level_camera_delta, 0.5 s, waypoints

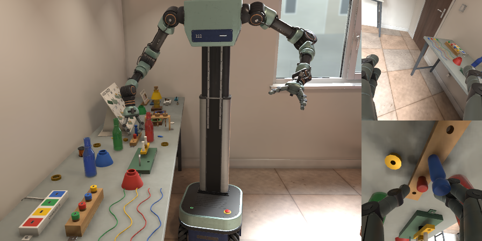R -276 519 1549, 13 95 -28, 91 0 40, 37, tips 0 -27 146, 12 27 147, -12 27 147. L 469 276 1248, -56 29 -77, -82 -32 47, 126, tips 0 75 145, 12 -74 147, -12 -74 147. Base. Camera 577, -1 28 96, 100 2 0

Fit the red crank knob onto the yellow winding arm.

R502515495500500500481t500511500i500491500m500491500 L500500500500500500500
